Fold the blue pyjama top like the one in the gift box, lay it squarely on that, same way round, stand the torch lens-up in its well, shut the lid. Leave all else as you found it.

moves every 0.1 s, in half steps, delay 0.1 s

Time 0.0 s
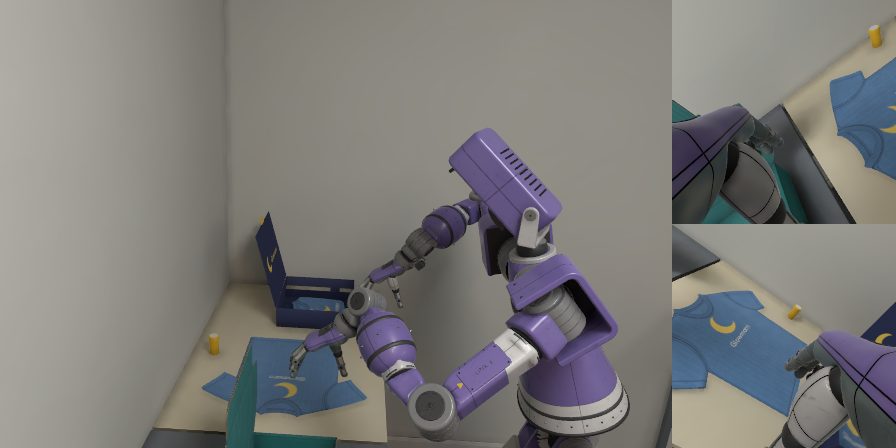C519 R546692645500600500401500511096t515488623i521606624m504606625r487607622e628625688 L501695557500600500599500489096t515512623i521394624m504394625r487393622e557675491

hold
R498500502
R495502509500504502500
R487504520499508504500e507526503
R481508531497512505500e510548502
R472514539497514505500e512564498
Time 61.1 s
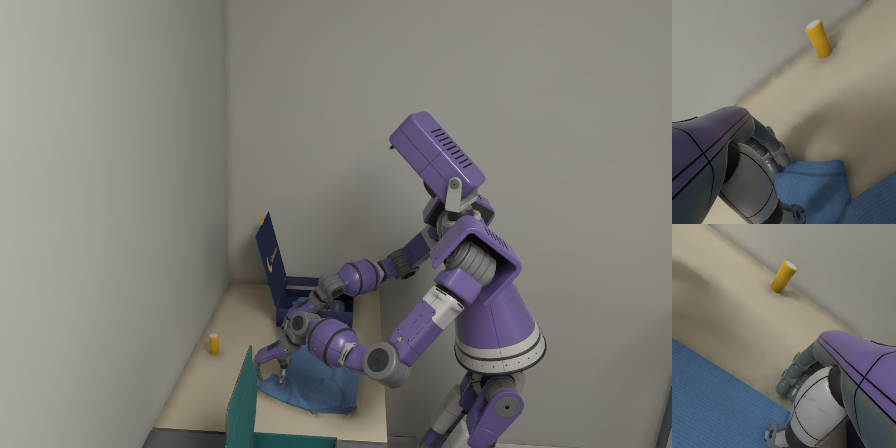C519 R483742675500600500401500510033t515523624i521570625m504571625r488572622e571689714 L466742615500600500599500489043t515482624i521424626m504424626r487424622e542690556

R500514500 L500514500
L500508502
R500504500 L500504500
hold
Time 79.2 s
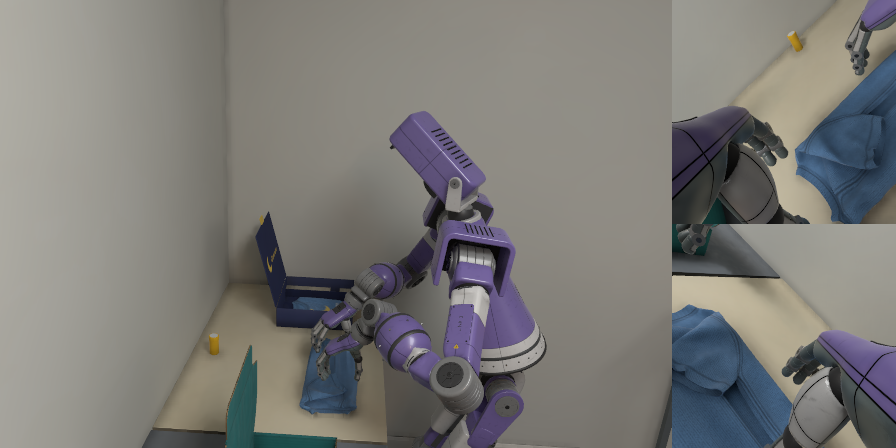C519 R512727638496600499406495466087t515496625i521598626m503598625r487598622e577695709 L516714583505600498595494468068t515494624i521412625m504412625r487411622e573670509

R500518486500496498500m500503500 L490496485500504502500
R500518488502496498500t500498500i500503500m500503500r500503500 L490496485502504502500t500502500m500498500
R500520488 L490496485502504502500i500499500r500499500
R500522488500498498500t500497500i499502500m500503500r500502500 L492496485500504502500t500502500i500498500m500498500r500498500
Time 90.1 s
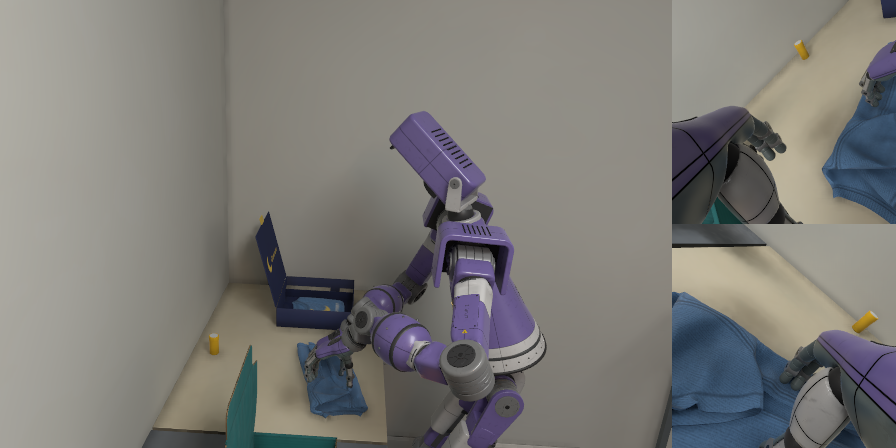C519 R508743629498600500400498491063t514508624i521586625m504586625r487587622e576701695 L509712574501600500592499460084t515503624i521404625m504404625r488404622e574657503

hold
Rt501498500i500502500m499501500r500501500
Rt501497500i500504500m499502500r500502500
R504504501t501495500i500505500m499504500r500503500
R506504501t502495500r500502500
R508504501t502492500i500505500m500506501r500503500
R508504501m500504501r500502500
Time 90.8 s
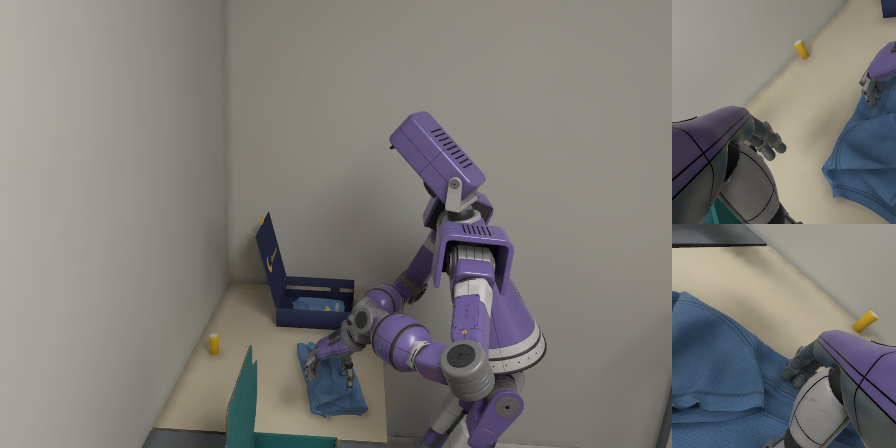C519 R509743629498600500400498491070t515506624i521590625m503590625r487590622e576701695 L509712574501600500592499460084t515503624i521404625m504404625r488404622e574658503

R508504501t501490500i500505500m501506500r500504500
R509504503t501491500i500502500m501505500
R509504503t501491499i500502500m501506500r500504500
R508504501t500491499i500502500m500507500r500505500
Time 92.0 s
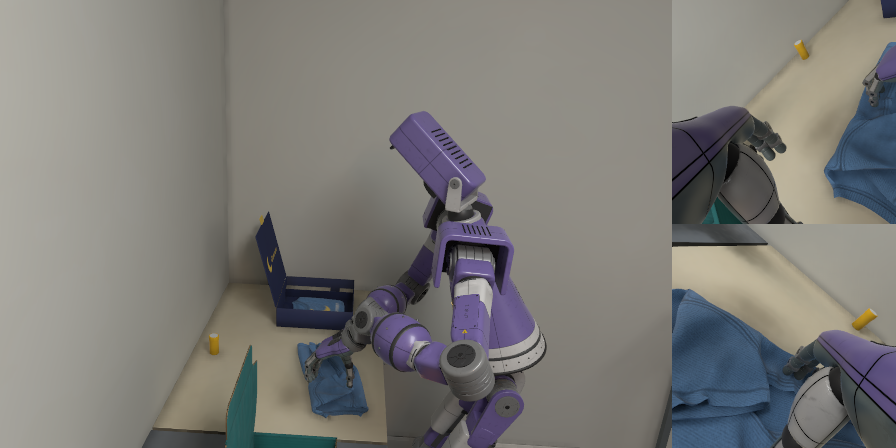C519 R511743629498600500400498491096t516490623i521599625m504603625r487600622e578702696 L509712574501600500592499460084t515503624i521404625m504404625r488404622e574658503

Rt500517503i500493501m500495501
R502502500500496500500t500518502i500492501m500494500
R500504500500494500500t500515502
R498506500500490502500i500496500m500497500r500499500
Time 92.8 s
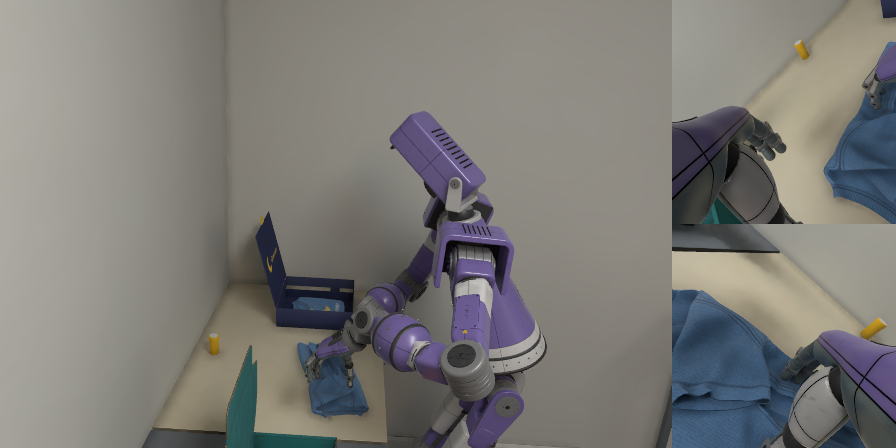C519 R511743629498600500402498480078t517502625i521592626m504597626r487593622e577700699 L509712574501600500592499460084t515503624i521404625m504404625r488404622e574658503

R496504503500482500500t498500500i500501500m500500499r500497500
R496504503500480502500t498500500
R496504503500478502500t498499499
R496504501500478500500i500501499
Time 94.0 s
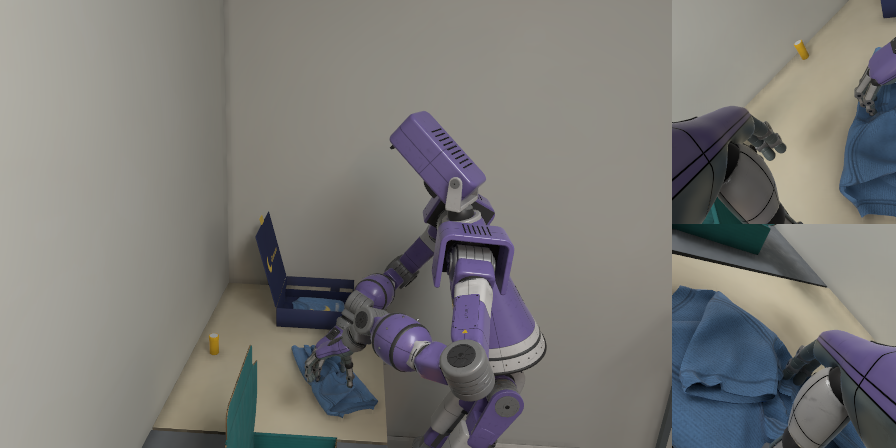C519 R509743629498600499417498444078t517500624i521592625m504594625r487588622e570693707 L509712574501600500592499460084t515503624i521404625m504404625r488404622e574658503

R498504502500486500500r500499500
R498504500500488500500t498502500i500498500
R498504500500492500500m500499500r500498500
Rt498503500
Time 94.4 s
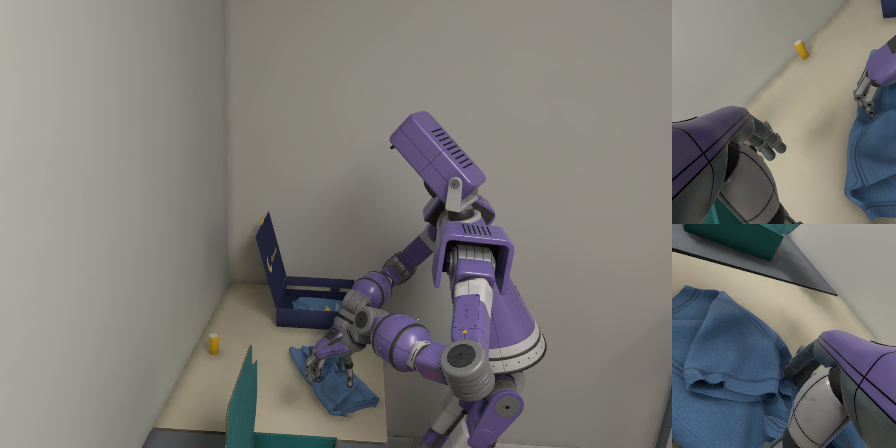C519 R509743629498600499422498437076t517501624i521590625m504593625r487587622e567691709 L509712574501600500592499460084t515503624i521404625m504404625r488404622e574658503

hold
Ri500499500
Rm500499500
hold
Rt498502500r500501500
R500504502500502500500t498500500i500501500m501500500r500505500
R502504502500506500500t498497500i500505500m501503500r500509500
R502502500500510500500t498499500i501503500m500501500r500506500
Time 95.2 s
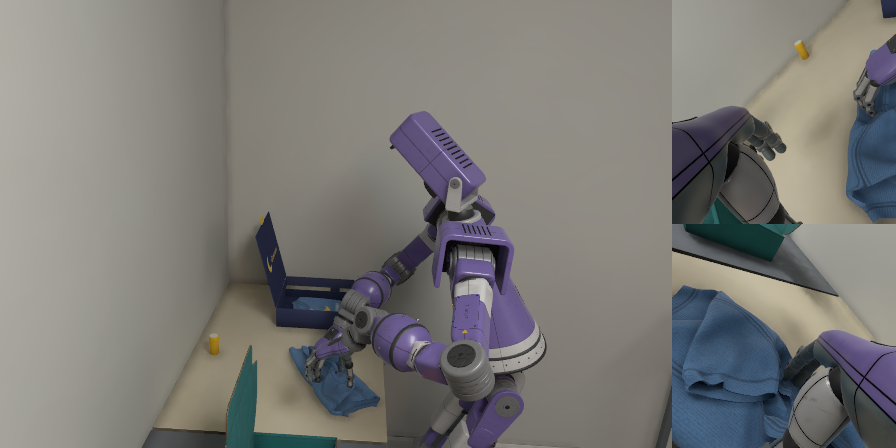C519 R509743629498600499421498438076t516502624i521592625m504593625r487591622e568691709 L509712574501600500592499460084t515503624i521404625m504404625r488404622e574658503

R502502500500512500500t499495500i501506500m500504501r500506500
R502502500500512502500t499497500i501503500m500502501r500502500
R502502500500512502500t500493500i500506500m500505501r500504500
R502504502500514500500t500495500i500502500r500502500
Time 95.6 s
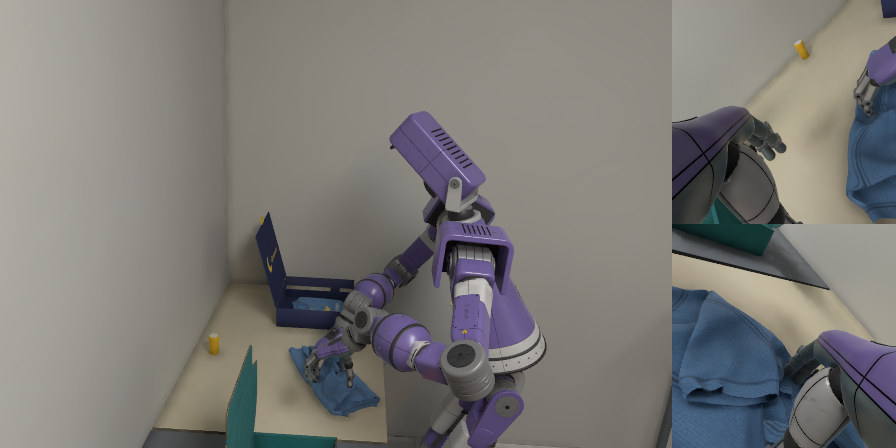C519 R509743629498600499417498445084t514498624i521597625m504596626r487596622e570693707 L509712574501600500592499460084t515503624i521404625m504404625r488404622e574658503

R502504502500514500500t501494500i500502500m500506500r500504500
R502502500500514500500t501494499i500502500m500506499r500504499
R504502499500514500500t502495499
R504502499500512500500t502495498i500502500m499505499r500503500
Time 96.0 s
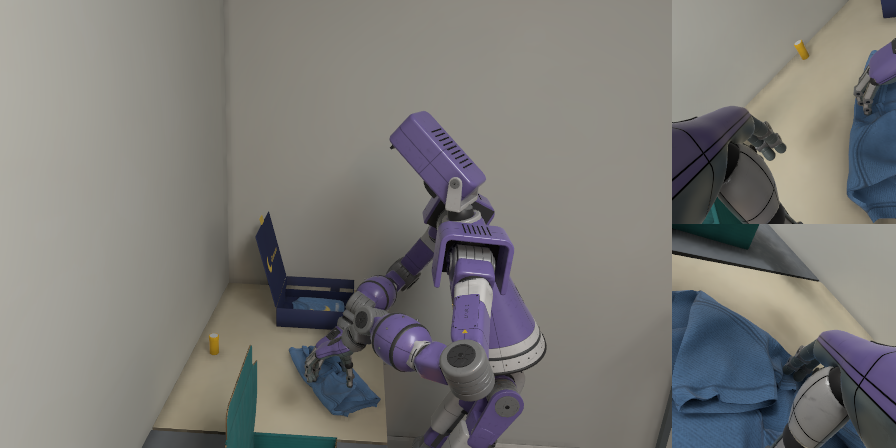C519 R509743629498600499412498453095t514492624i521600625m504602625r487600622e571695705 L509712574501600500592499460084t515503624i521404625m504404625r488404622e574657503

R502502500500510500500t502497499m499503500
R500502500500510500500t502497499i499502500m499503500r500502500
R500502500500510500500e501502496
Rt501499499
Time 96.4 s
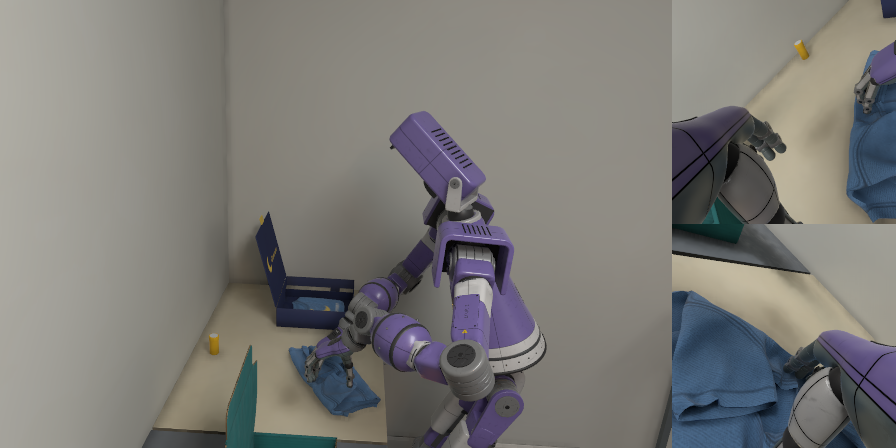C519 R510743629498600499408498460096t515488623i521603625m504606625r487603622e573696703 L509712574501600500592499460084t515503624i521404625m504404625r488404622e574657503

R502500500500504500500t501500500m500500501
Rt501502500m500499501
Rt501504501
Rt501505501m501498500
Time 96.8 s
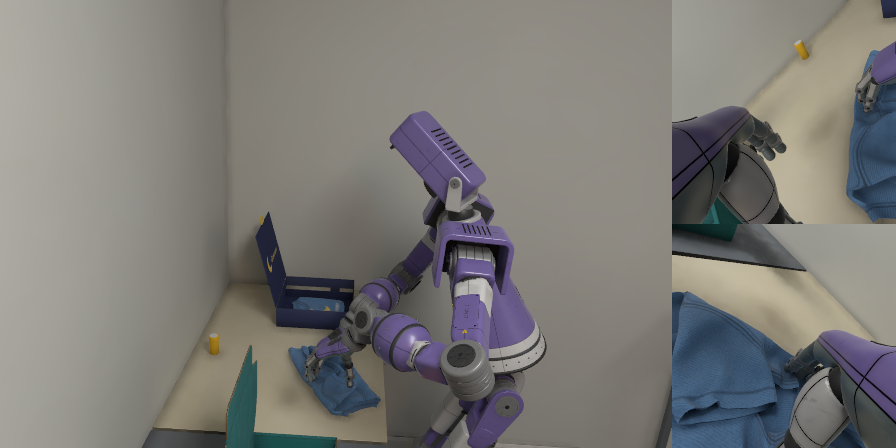C519 R510743629498600499408498462096t516489623i521603625m504606626r487604621e573696703 L509712574501600500592499460084t515503624i521404625m504404625r488404622e574657503

Rt500505501m501498500
Rm501497500
hold
hold
R500492500t499502500m500498500 Lt500499500i500501500m500501500r500501500
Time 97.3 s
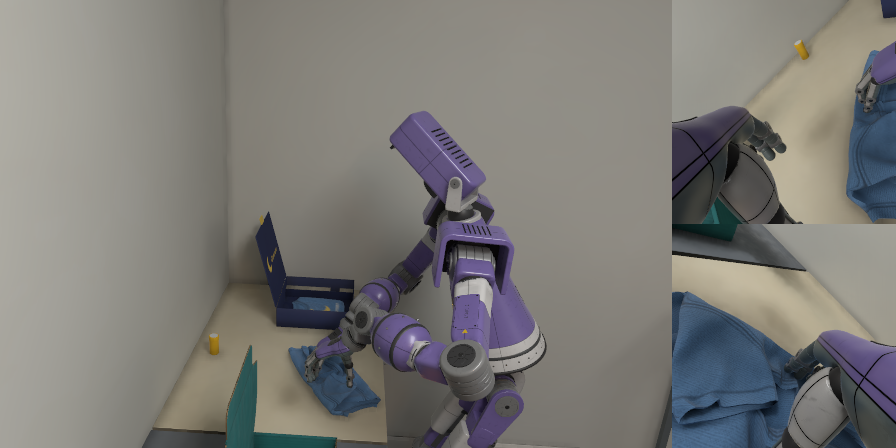C519 R510743629498600499408498462096t516493623i521603625m505604625r487604621e573696703 L509712574501600500592499460084t515503624i521404625m504404625r488404622e574657503

R500482500 Lt500497500i500502500m500502500
R498472500t499500501 Lt500495501r500502500
R498468500500502500500t500496501m499501500 Lt500490501i499504500m500503500r500503500
R500468500t500496500 Lt500498500i499500500m500501500
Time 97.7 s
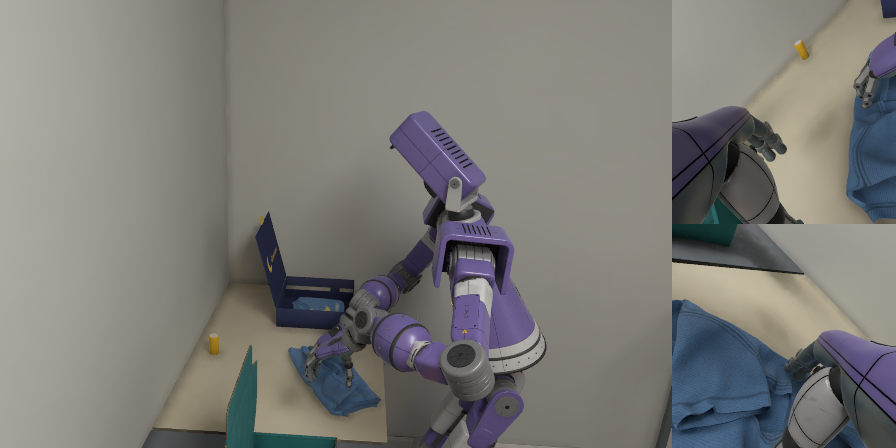C519 R510738629498600499407498462095t515493624i521603625m504603625r487604621e572696704 L509712574501600500592499460076t515497625i521407625m504406625r488406622e574657503

R502470498500502500500t500500501i500499500m500498500r500498500 Lt500496500i500502500m500502500r500503500
R500474498500504500500 L498502500500502502500t500502500i500502500m500503501r500501500
R498480498500506500500t500504500i500499500r500497500 L497502505t500498500i500502500m500502500r500503500
R498482500500508500500t500501500i500499500r500497500 L493504509500504500500t500493500i500504500m500502500
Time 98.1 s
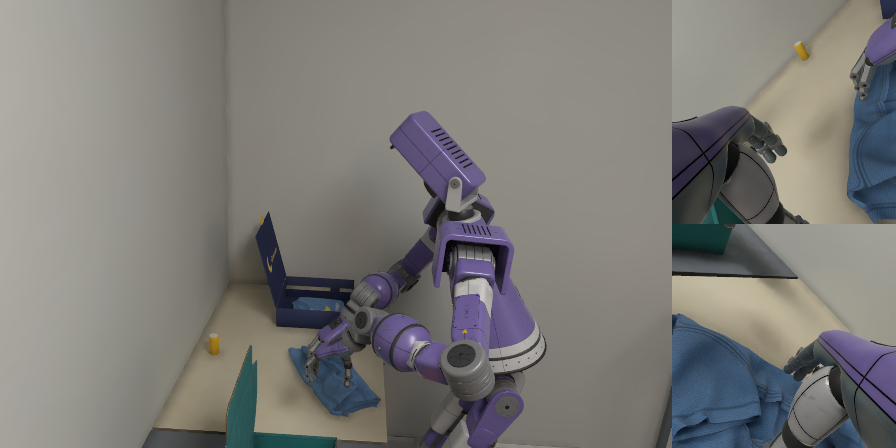C519 R510733629498600499406498465094t515493624i521602625m504601625r487601621e571695703 L509712575500600500591500460072t515496625i521409625m504409625r488408622e574658503

R498482500500510502500t500506501i500496501m500499500r500495500 L490504512502508500500t500498500i500504500m500503500r500503500
R498484500500514502500t500503500i500495500m500495500 L486506514502510500500t500498500i500503500r500502500
R500484498500516500500i500495500r500495500 L483506519500510502500t500501500
R499484496500516500500m500495500 L481508523500512502500t500499500i500501500r500503500
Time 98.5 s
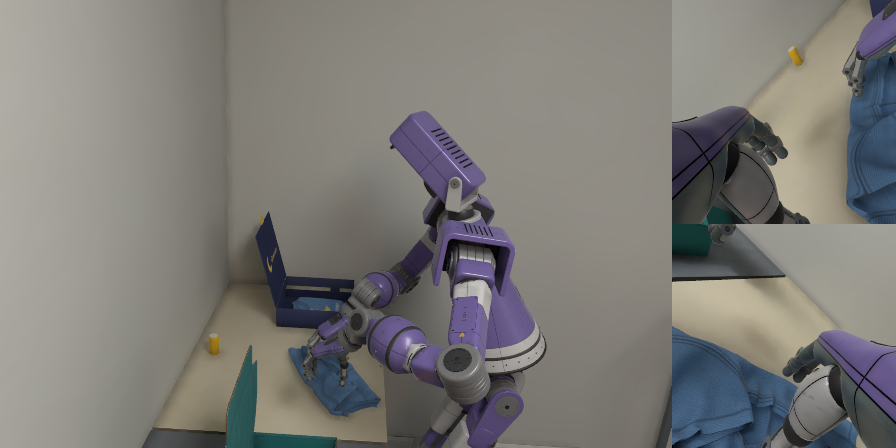C519 R509730629497600499404497472085t515498626i520597626m504598625r487597621e570696702 L507713577500600501589500455065t515492625i521413625m504412625r488411622e573661505

R497484496500518500500t500501499i501496500m500495500r500495500 L480508525500514502500t500494500i500504500m500502500r500504500
R495486497500518500500t500504500i501496500m500495500 L478510528502516502500t500502500i501500500m499500500
R495486497500520502500t500505500i500496500m500495500r500495500 L476510530502518502500t500497500i500503500m500502500r500503500
R496486499500520502500t500505500i500496500m500496500 L474510530500518502500t500500499m500502500
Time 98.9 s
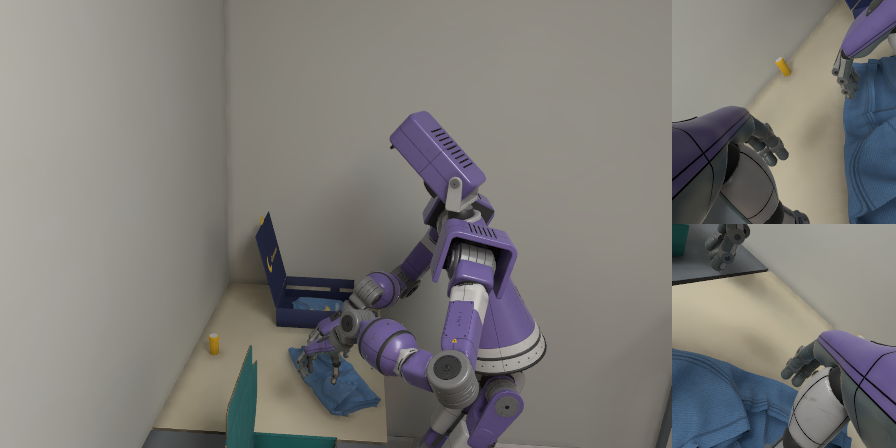C519 R509726628497600500401497487076t515501624i521592626m504591625r487591621e570698696 L501715584499600502583502444062t515490625i521414626m504413625r488415622e568668510

R498486498500522502500t500505500i500495500m500495500r500495500e492506477 L475510532500518502500t500499500i500501500m500501500r500503500
R495488497500522502500t500505500i500496500e490504475 L473510533502518502500t500494500i500504500m500503500
R495488497500522502500t500505500i500495500m500495500r500495500 L475510532502518502500t500497500m500505500r499503500
R495488497500522500500t500504500i500496500r500497500 L475510532502518502500m500505500
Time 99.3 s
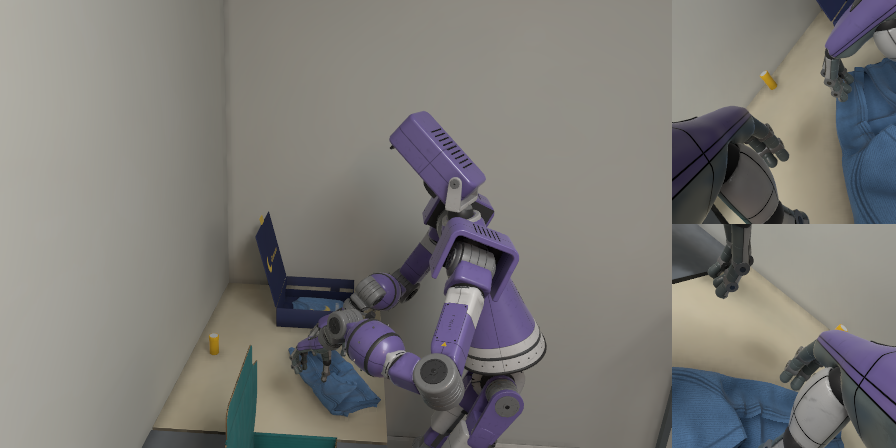C519 R508724627495600500400495501066t515506624i521587625m504586625r487586621e569699692 L497717590498600502576503435055t515486625i521418626m504416625r488418622e564672514

R498492498500520500500t500504500i500495500m500495500r500496500 L474512530502518502500t500498500i500502500m500501500r500503500
R497492496500518502500t500504500i500496500 L474510530502516502500t500492499i500505499m500502499
R497494496502518502500t500504500i500495500m500495500r500495500 L478508528500516502500t500501500i500501500m500501500r500503500
R497494496502518500500t500504500 L480508525500514502500t500497500i500503500m500503500
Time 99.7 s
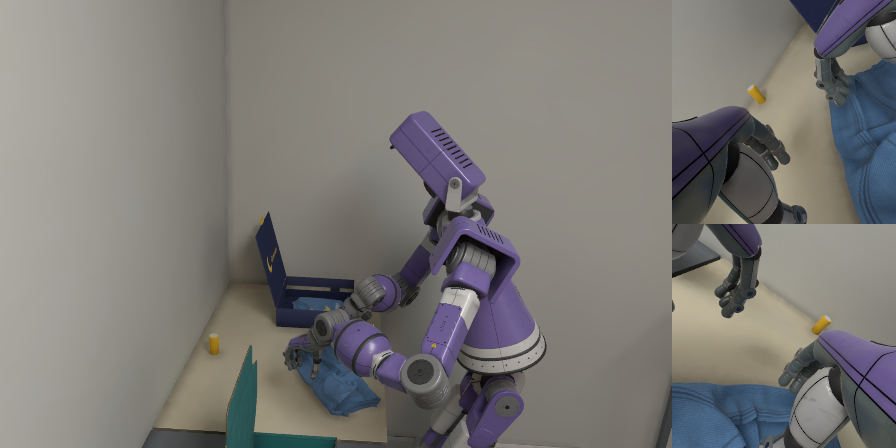C519 R507722627495600501402495517054t515511624i521580626m504580625r487581621e568701685 L491720597498600504566504425045t515481624i521423625m504420625r488422622e556676521

R498496498500516500500t500504500i500495500m500495500r500495500 L481508523500512502500t500501500r500503500
R496496499500514502500t500504500 L483506521502512502500i500501500m500501500
R498498498500510502500t500504500 L486506516502510502500t500495500i500503500m500502500
R498498500500506500500i500498500 L491502509t499500500i500501500m500502500
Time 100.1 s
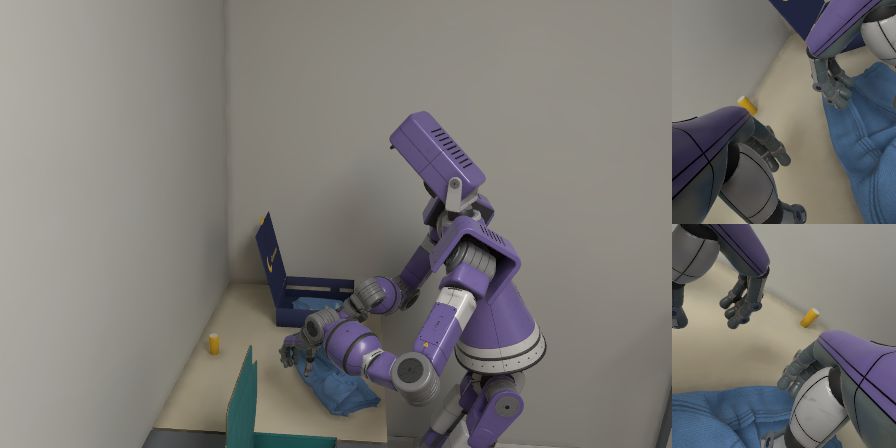C519 R507721627494600502404494526046t515516624i521576626m504576625r487576621e567701682 L488721601497600505560506420044t515482624i521424625m504422625r487424622e553678524

R500500500t500508499i500495499m500497499 L499500504500502500500t500497500i500502500m500501500
Rt500501500i500499500m500499500 L500500500t500502500i500499500m500502500
Ri500502500m500501500 L500500500
Li500499500
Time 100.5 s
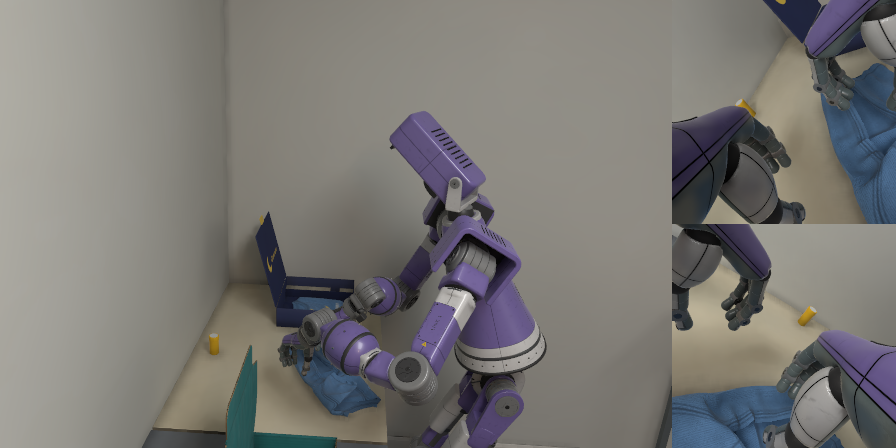C519 R506721627495600502404494528040t515519624i521574625m504574625r487576621e567701681 L487721602497600505558506419041t515481624i521425625m504424625r488424622e552678525

B498503497
B495507492
B491512485
B488517480
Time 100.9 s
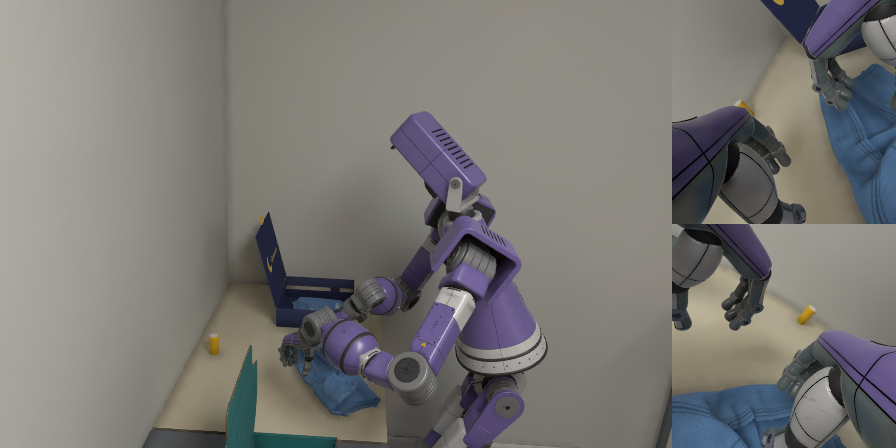C519 R508721626495600502405494530043t515518624i521576625m504576625r487576621e570701679 L488721602497600505557506418042t515481624i521425625m504425625r488424622e552678524

B485522474
B482527469
B479531464
R502500498 B477534461
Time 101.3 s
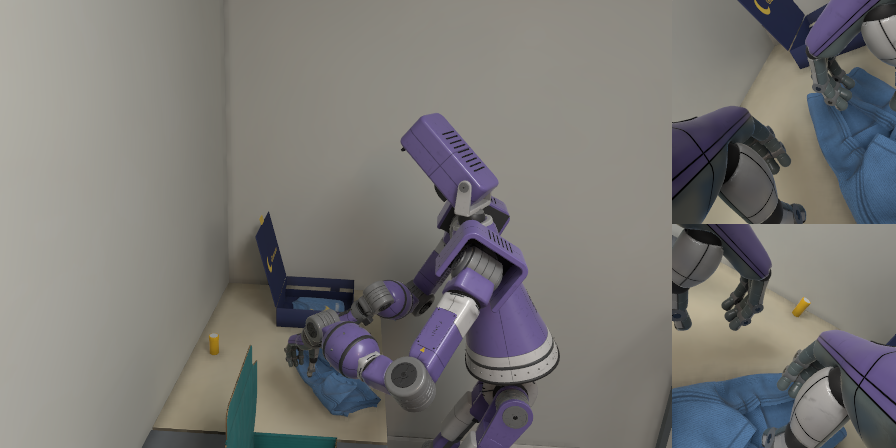C519 R514721623495600502408494538043t515518624i521576625m504576625r487576621e581701671 L492721600498600505549506413042t515481624i521425625m504425625r488424622e549678517

B475537458
B474539456
B474540454
B474540454
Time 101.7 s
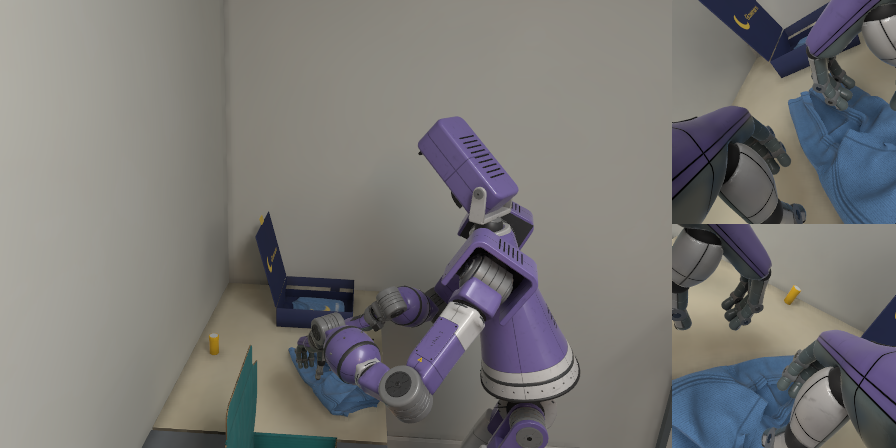C519 R524721617495600503413494549043t515518624i521576625m504576625r487576621e595701656 L499721597498600505538506408042t515481624i521425625m504425625r488424622e545678508

B474540453
B474538455
B476536458
B477534461
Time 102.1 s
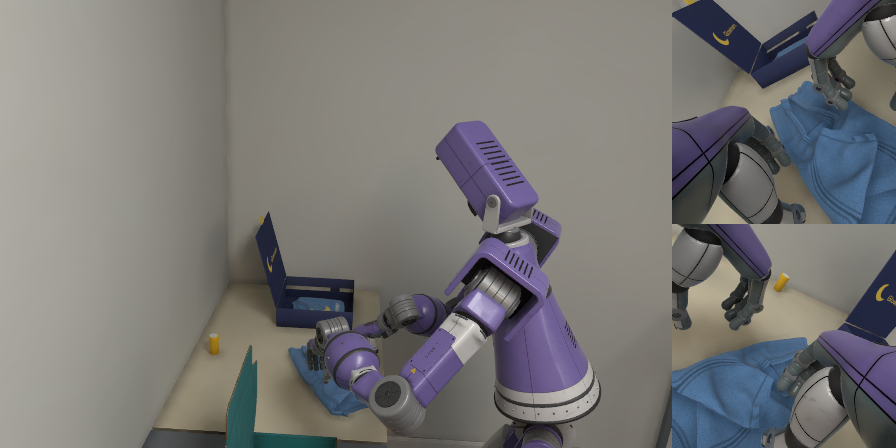C519 R533721610495600503420494560043t515518624i521576625m504576625r487576621e609701640 L505721594499600506526506404042t515481624i521425625m504425625r488424622e539678500

B479532464
B481528468
B484523473
B487518478
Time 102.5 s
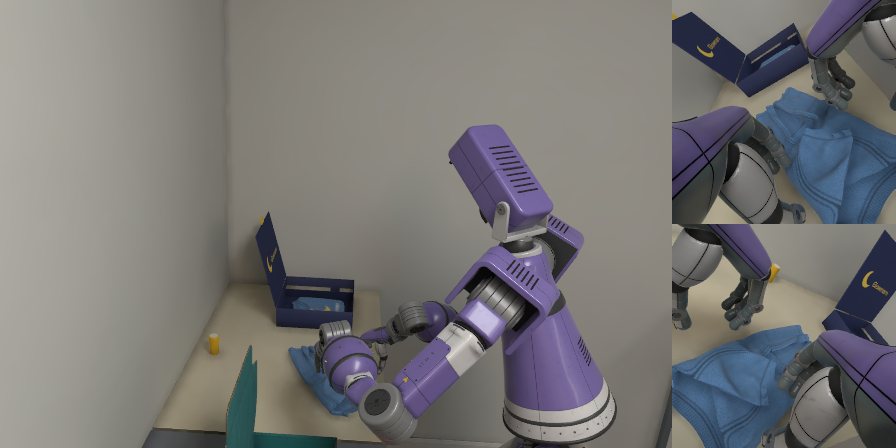C519 R538721604496600504426494567043t515518624i521576625m504576625r487576621e617701627 L509721590499600506517506402042t515481624i521425625m504425625r488424622e534678493

B491514483
B494509489
hold
hold
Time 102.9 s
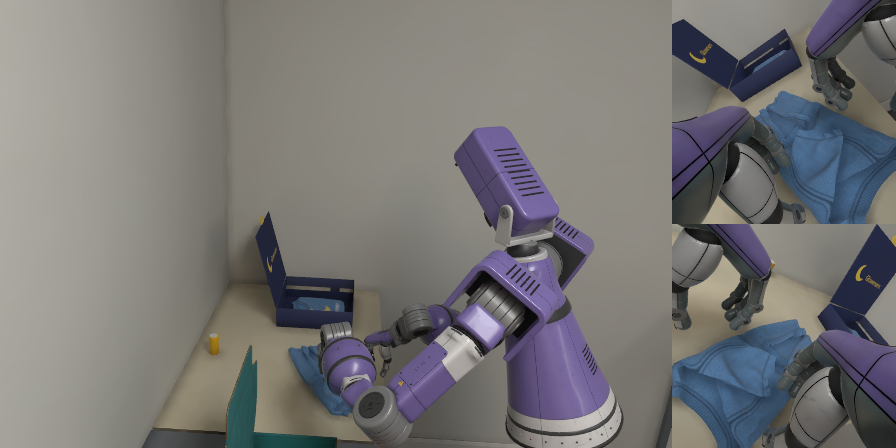C519 R540721602496600504428494570043t515518624i521576625m504576625r487576621e619701622 L511721589500600506513506401042t515481624i521425625m504425625r488424622e532678492

hold
R500510502498502502500 L500510502500498498500
R498520500 L502520500
R498530500496504503500 L504530501501498496500
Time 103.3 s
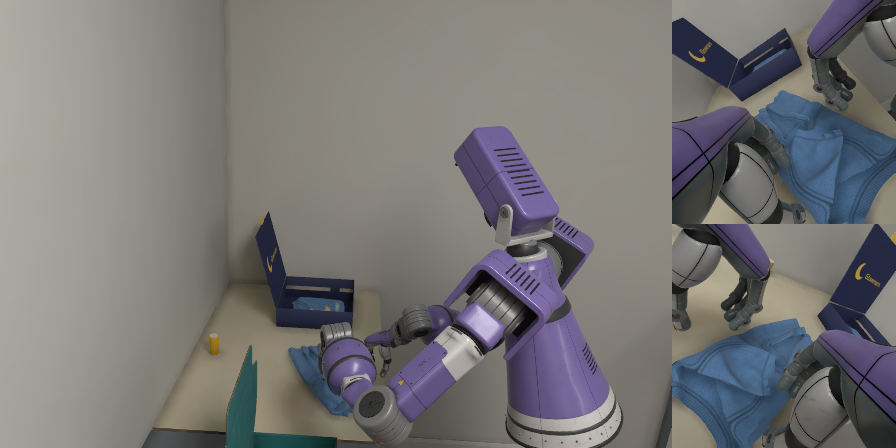C519 R540722603495600503429494570043t515518624i521576625m504576625r487576621e620701622 L511722590500600506514506401042t515481624i521425625m504425625r488424622e532678492

R498534502495506505500 L505534503501496494500
R499538504495506505500 L504538501501496494500
R498538502497504505500 L502538502501496496500
R498536500497504505500 L502536502501498496500
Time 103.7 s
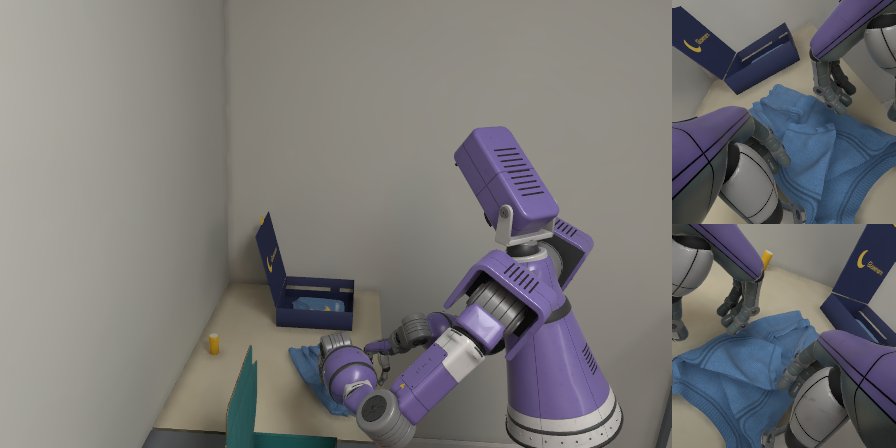C519 R539730603492600500432495573043t515518624i521576625m504576625r487576621e624703621 L512730591505600507517506402042t515481624i521425625m504425625r488424622e535682493

R498532500 L502532502
R498530500 L500528500
R500526500 L500526500500498500500
R500524500e505500503 L500524500
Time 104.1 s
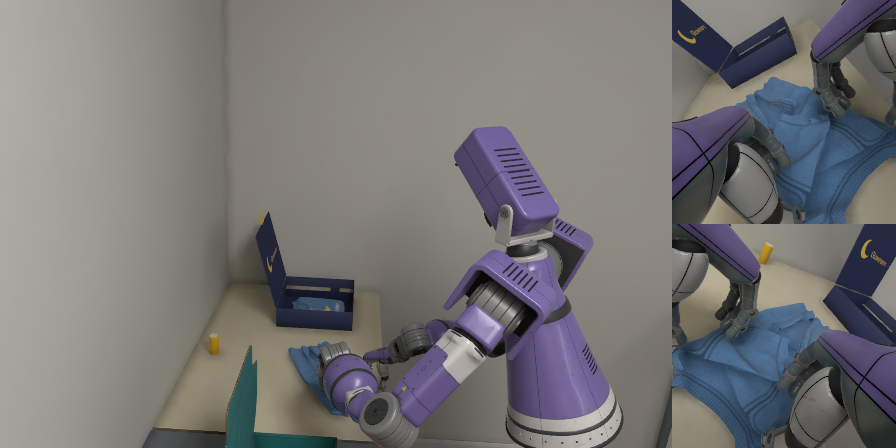C519 R539737603491600500433494574043t515518624i521576625m504576625r487576621e626704620 L512736591506600507518506402042t515481624i521425625m504425625r488424622e536684494

R500522500e505500505 L500524500
R500520500 L500520500
R500520500 L500520500
R500518500 L500518500
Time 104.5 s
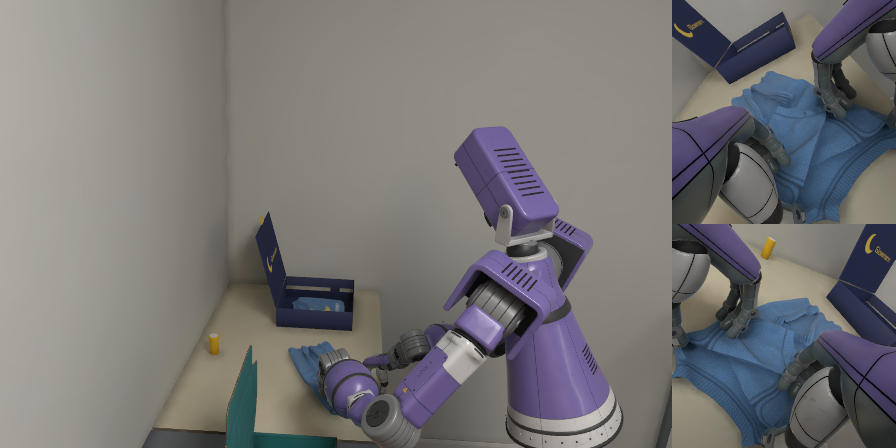C519 R539740603491600500433494574043t515518624i521576625m504576625r487576621e627704620 L512740591506600507518506402042t515481624i521425625m504425625r488424622e537685494

R500516500 L500516500
R500512500 L500512500
R500508500 L500508500
hold
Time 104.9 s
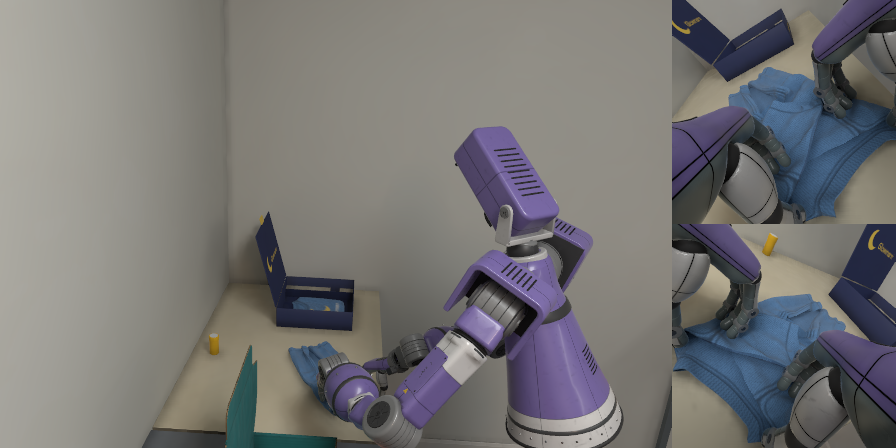C519 R539743603491600500433494574043t515518624i521576625m504575625r487576621e627704619 L512743591506600507518506402042t515481624i521425625m504425625r488424622e538686495

R502504500m499500500
Lr500499499
Rt499500500
Rt500502500i500497500m500498501r500498500 Lt500498500i500502500m500502500r500502500
R500504502t500504500i500498500m500500501r500495500 L500504500t500495500m500501500r500506500
R499504504t500510499i500495500m500498500r500495500 L500504502t501490498i500505499m500503499
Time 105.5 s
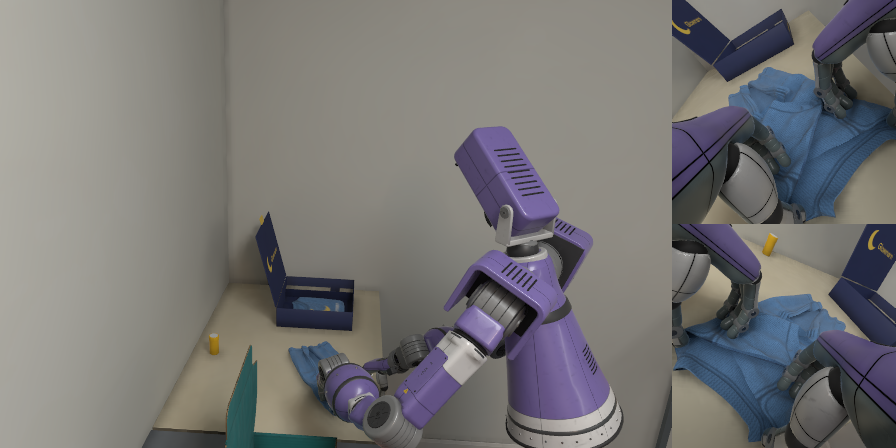C519 R539743603491600500433494574042t515519624i521575625m504575625r487576621e628704619 L512743591506600507518506402041t515481624i521425625m504425625r488424621e538686495

R497504505t501515497i500492499m500496499r500495500 L501502504t501485497i500508499m500504499r500504500
R497504505t501514497i500492498m500495499r500496500 L499502504i500508499m500505500r500503500
R497504505t501510498i500493499m500495500r500496500 L499502506t500492498i500506499m500504500r500503500
R497502507i500495499m500496500r500497500 L499502506t500495499i500504499m500504500r500504500
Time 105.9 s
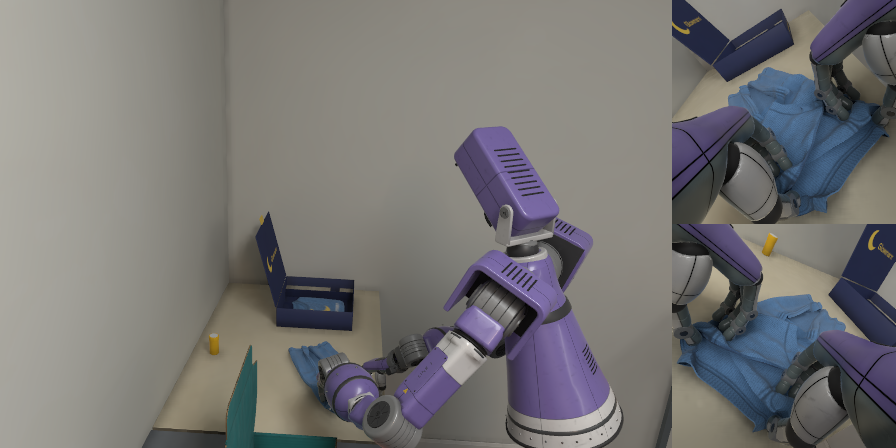C519 R538744604491600500433494574023t516532622i521568625m504572624r487569621e627704620 L512744592506600507518506402022t516467622i521433624m504429624r488431621e538686496

R495502507t500504499i500495500m500496500r500497500 L497502507t500496500i500504500m500504500
R495504507t499504499i500496499m500496500r500497500 L497502507t500497500i500503500r500503500
R495504505t499504499i500496499m500496500r500497500 L499502506t500497500i500503500m500503500r500503500
R497502505r500497500 L499502506t500496499i500503499m500503500r500503501
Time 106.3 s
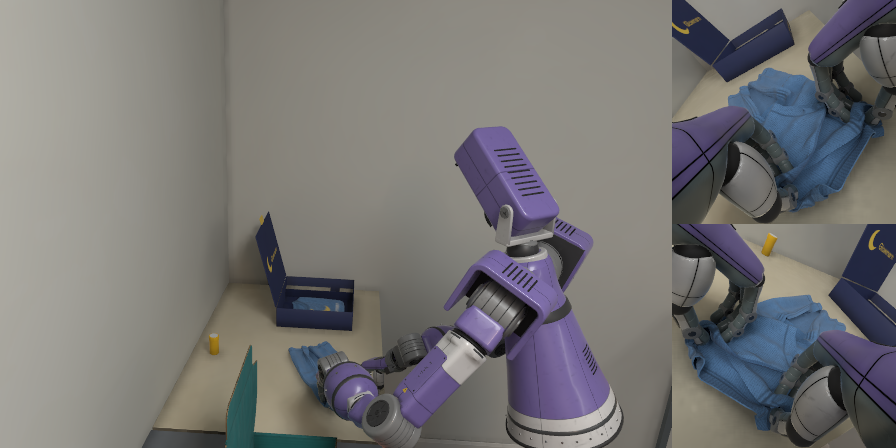C519 R537744605491600500433494574011t516538621i521562624m504566624r487565621e626704620 L512744593506600507518506402011t516462621i521438624m504434624r488436621e538686497

R497502505t500503499i500498500m500498500 Lt500496499i500503499m500503500r500503501
Ri500498500m500498500r500498500 L499502504t500496499i500503500m500503500r500503500
Rt500503500i500498500r500498500
Ri500498500 Li500502500
